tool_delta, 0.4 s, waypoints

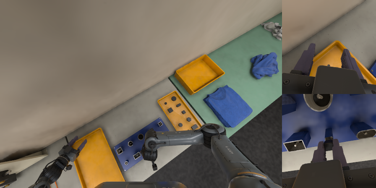R 47 860 -81, 0 100 0, 85 0 53, 19. L -405 800 -22, 25 62 75, 95 0 -31, 59. Base. Head 0 69. Camera 971, 0 93 36, 100 0 0

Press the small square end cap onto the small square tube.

R500501511500500500481 L500500500500500500500 B500500500
